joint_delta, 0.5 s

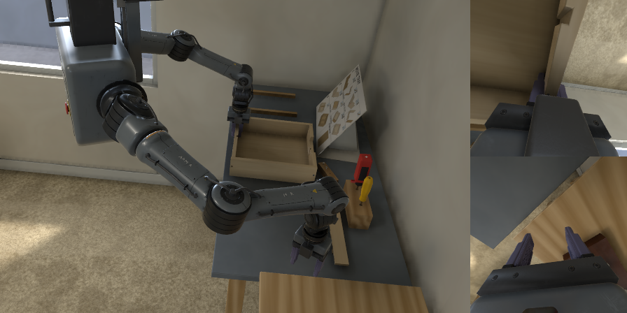R joints 60 64 -67 73 -83 -11 -119, 475 -519 140, -1 0 -100, 57 -82 0, 64. L joints 73 24 -105 45 -65 4 -1, 591 300 34, -2 1 -100, -90 43 2, 19. Torso joints 500. Base. Camera -115 -1225 1192, 34 72 -61, 93 -36 8

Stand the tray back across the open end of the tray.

R500500500500500500500500 L500500500501500500500521 B500500500
